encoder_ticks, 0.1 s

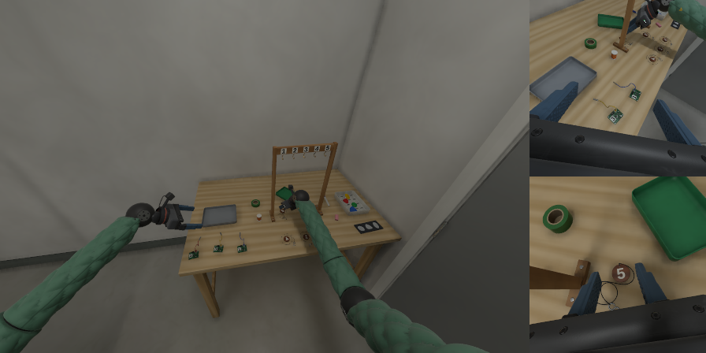R joints 29 9 -16 74 -152 63 -19, 967 -151 827, 53 31 -79, 50 -86 0, 50. L joints 9 51 -16 115 80 -53 146, 705 296 1023, 45 -69 -57, -84 -54 -2, 110. Torso joints 849. Camera 151 1 1626, 82 -2 -57, -3 -100 0
2378,2154,1861,2888,317,2762,1830,50,2155,2631,1865,3360,2963,1443,3704,110,849

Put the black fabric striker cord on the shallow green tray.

2389,2145,1854,2838,319,2726,1817,50,2155,2631,1865,3361,2963,1443,3704,110,849
